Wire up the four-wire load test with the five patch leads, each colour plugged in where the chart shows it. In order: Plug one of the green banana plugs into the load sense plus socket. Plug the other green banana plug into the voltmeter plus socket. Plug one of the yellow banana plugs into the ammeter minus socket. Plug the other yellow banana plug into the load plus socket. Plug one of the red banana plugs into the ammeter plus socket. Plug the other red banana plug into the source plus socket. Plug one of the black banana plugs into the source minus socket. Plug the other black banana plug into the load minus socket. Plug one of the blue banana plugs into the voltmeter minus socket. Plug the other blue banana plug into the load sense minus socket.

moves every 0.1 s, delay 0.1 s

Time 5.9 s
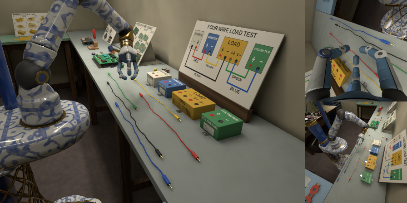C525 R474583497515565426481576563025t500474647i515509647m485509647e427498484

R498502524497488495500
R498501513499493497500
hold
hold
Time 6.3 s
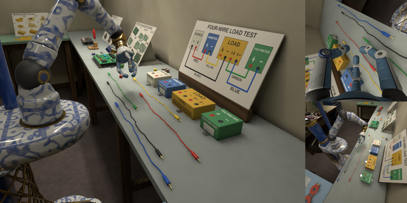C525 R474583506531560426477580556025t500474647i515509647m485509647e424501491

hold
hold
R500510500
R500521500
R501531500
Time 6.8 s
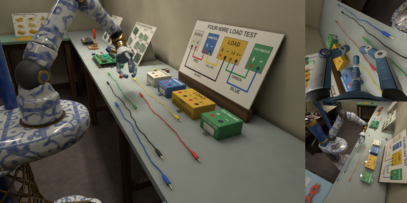C525 R474585505531560426477580556025t500474647i515509647m485509647e424502491

R501537499
R500538499500500500500
R500536500
R500527500
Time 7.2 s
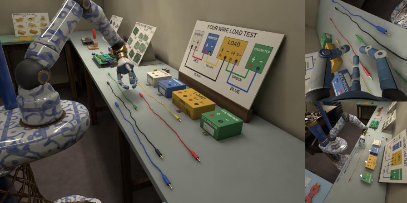C525 R474600505531560426477580555025t500474647i515509647m485509647e427509497

R500518500
R500511500
R500506500
R500502500
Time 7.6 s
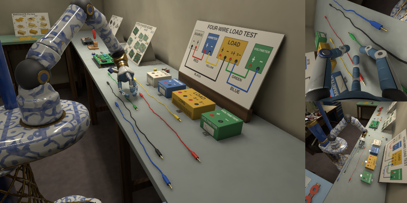C525 R474609505531560426477580555025t500474647i515509647m485509647e429514500

R500501500
hold
hold
hold
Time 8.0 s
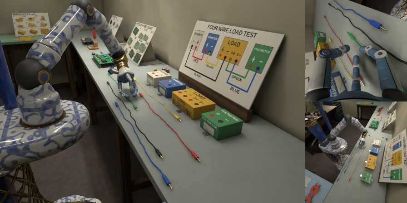C525 R474610505531560426477580556025t500474647i515509647m485509647e429514501

R502500490
R505500480
R507500472
R508502471500499500500
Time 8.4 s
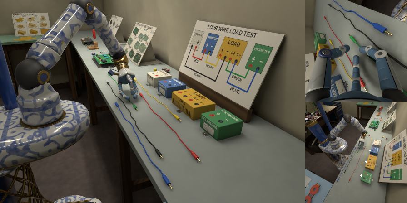C525 R475610501531560426477580556025t500474647i515509647m485509647e429512499

R507508475
R505513482
R504513490
R502511496
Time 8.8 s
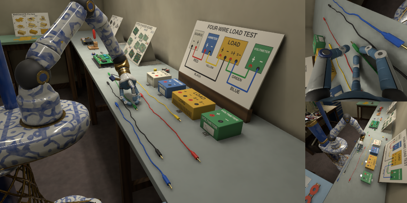C525 R478614490531560427476580555025t500474647i515509647m485509647e431510496

R500507499
Ri500504501m500504501
Ri501509502m500510502
Ri501514503m500514502
Rt500488498i491501491m510501490
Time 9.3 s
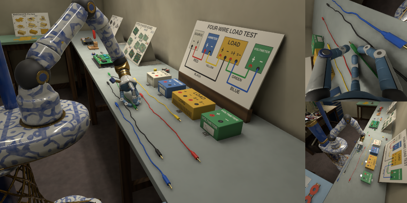C525 R478615490531560427476580555022t500474647i514504645m485504646e432511497

R501505499t500488494i489497487m511497487
R501507499
R500504500t500497495
Rt500503494
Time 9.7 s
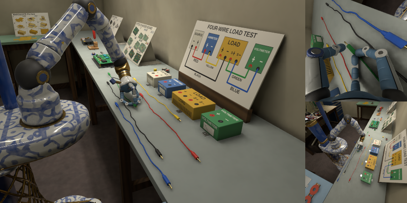C525 R478617490531560427476580556021t500462641i509500636m491501635e432512497

R500500500
R500498500t500504494
R500495500t500505495
R500492500t500505497
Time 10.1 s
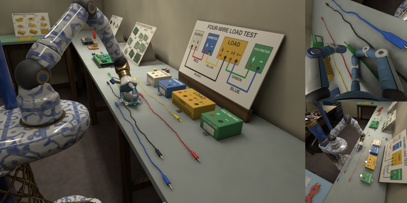C525 R479616490531560427476580556018t500467635i509501635m491502635e432512497

R500490500
R500489499t500502500
R502488499m505500497
R503487498
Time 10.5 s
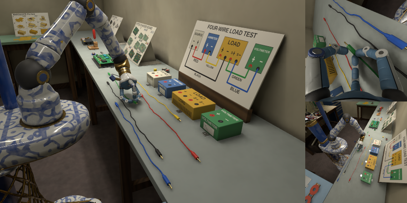C525 R479612490531560427476580555015t500471633i509502636m491502635e431509495

R504486498
R504486498t500497501i493499496m507499496
R504486498t500502499i487496490m513496490
R504487498t500508496i481492483m519492483
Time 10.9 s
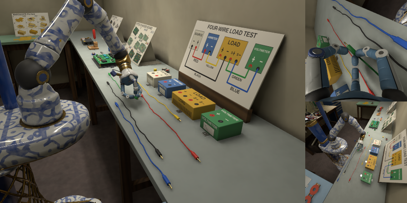C525 R480606489531560427476580556016t500470633i509502635m491502635e430506492

R504488498t500513493i477490478m523490478
R504490498t500510495
R503490498t500509496i474493480m526492480
R502491498t500505499
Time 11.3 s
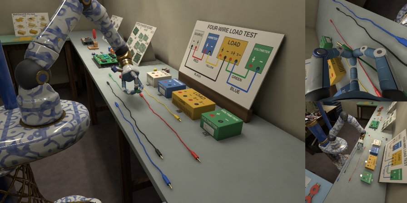C525 R482601488531560427476580556008t500482626i508495632m492496632e430503490

R501495499t500505499
R501499500t500506498i474495479
Rm526495478
Rt500507497
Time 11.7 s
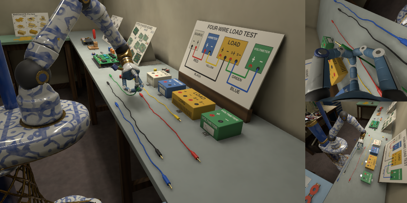C525 R483599488531560427476580555007t500484628i507495634m492495634e429502489

hold
hold
Ri474494477
hold
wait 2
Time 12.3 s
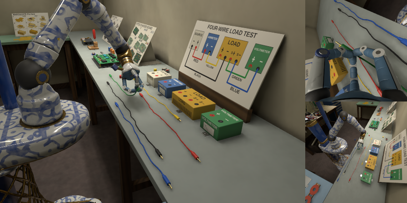C525 R483599488531560427476580555006t500484628i507495635m492495635e429502489

hold
hold
hold
hold
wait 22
